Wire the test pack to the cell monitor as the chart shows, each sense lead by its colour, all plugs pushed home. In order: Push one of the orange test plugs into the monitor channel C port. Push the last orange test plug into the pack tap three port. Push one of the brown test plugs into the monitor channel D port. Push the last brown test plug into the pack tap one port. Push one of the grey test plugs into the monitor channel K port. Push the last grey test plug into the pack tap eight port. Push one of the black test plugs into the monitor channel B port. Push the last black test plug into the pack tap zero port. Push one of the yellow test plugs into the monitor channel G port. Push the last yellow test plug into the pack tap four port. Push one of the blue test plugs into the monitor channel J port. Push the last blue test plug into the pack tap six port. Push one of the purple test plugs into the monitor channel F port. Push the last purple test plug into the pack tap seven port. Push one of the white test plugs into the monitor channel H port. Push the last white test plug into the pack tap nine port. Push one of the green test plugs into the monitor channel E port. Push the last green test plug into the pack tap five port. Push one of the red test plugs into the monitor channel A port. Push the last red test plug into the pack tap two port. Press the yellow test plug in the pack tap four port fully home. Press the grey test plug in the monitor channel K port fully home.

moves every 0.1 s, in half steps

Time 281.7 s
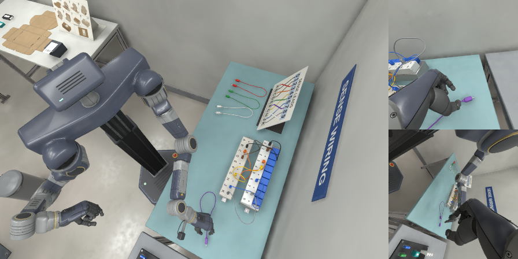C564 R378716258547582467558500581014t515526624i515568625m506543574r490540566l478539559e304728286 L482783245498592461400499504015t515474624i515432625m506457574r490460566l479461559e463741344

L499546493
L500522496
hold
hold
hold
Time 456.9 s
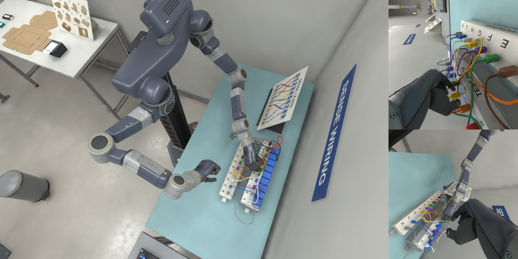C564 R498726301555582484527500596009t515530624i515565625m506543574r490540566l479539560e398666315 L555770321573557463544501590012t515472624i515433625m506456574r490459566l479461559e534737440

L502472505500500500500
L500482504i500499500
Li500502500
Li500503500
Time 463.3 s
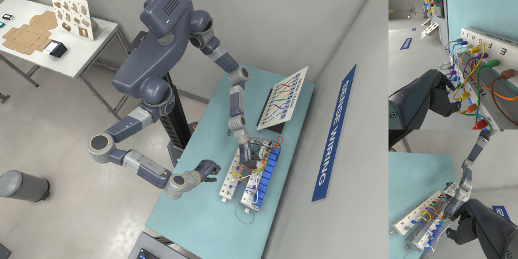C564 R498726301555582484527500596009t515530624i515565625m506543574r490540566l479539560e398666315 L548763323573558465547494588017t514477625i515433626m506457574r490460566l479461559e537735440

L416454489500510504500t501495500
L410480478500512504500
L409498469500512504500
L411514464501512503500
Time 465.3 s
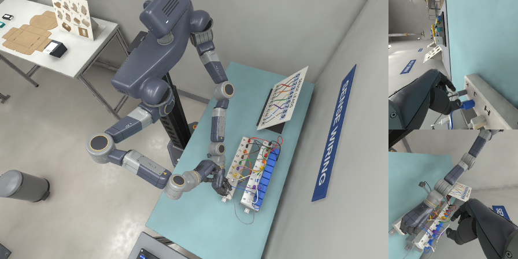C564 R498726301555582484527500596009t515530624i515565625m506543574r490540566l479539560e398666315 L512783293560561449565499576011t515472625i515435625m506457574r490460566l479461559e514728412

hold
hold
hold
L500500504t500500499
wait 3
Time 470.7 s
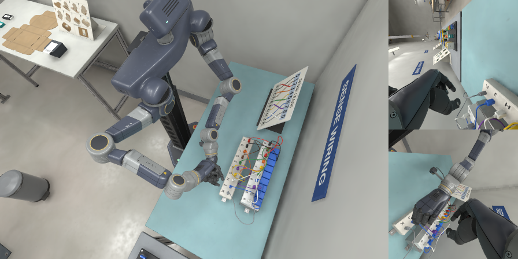C564 R498726301555582484527500596009t515530624i515565625m506543574r490540566l479539560e398666315 L503761302559561446566503575010t515470624i515435626m506456574r490459566l478461559e524730419

hold
hold
hold
L503498525
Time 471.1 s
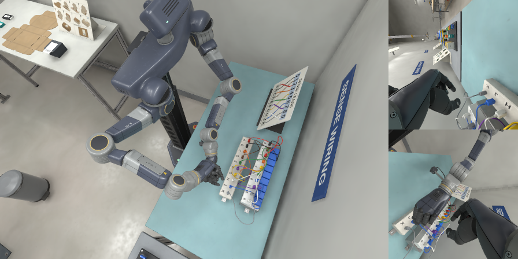C564 R498726301555582484527500596009t515530624i515565625m506543574r490540566l479539560e398666315 L503761303559561446566503575010t515470624i515435626m506456574r490459566l478461559e524730419

L507496552
L514492577
L518490594
L517490600e524536583
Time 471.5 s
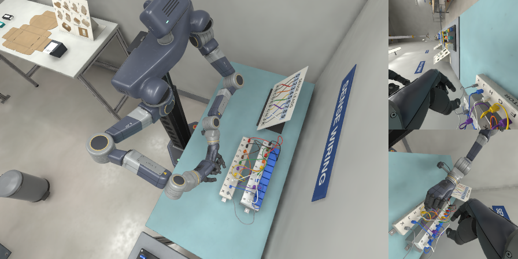C564 R498726301555582484527500596009t515530624i515565625m506543574r490540566l479539560e398666315 L506759320558560446566503575010t515470624i515435626m506456574r490459566l478461559e529737432

L517490602e517532585
L517490602e507532589
L517488600501500498500e499530592
L517486600e493526592
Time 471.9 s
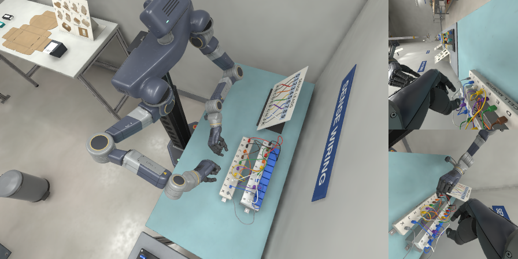C564 R498726301555582484527500596009t515530624i515565625m506543574r490540566l479539560e398666315 L510757341559560445567503574010t515470624i515435626m506456574r490459566l478461559e531744453

L519486601e487522594
L517484602e487514594
L517482602e494500595
L517482600e504484595
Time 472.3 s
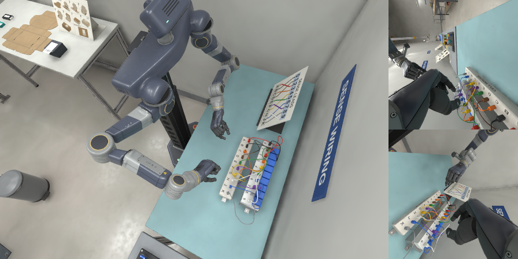C564 R498726301556582484527500596009t515530624i515565625m506543574r490540566l479539560e398666315 L514753362559560445567503574010t515470624i515435626m506456574r490459566l478461559e528748474

L517482596
L514488577
L510492556
L503496529
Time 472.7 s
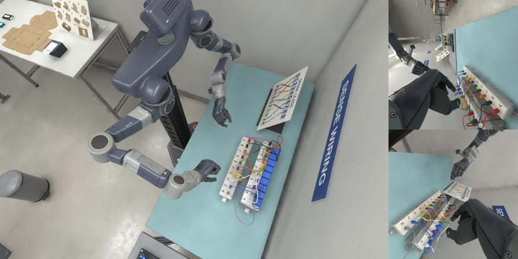C564 R498726301555582484527500596009t515530624i515565625m506543574r490540566l479539560e399666315 L517750376559560445567503575010t515470624i515435626m506456574r490459566l478461559e531741491

hold
hold
hold
hold
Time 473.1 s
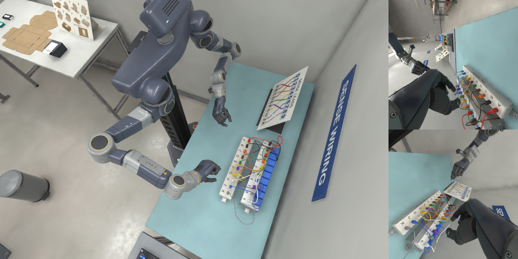C564 R498726301555582484527500596009t515530624i515565625m506543574r490540566l479539560e399666315 L517750377559560446566502575010t515470624i515435626m506456574r490459566l478461559e531741492

hold
hold
hold
hold
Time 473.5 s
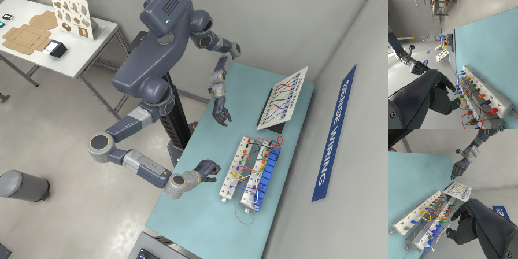C564 R498726301555582484527500596009t515530624i515565625m506543574r490540566l479539560e399666315 L517750377559560446566502575010t515470624i515435626m506456574r490459566l478461559e531741492

hold
hold
hold
hold
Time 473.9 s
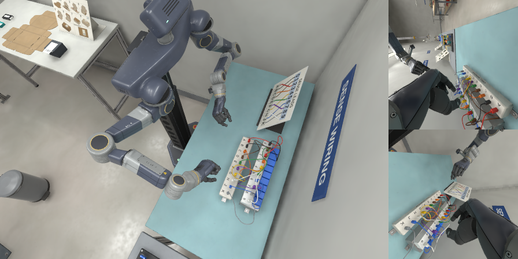C564 R498726301555582484527500596009t515530624i515565625m506543574r490540566l479539560e399666315 L517750377559560446566502575010t515470624i515435626m506456574r490459566l478461559e531741492

done
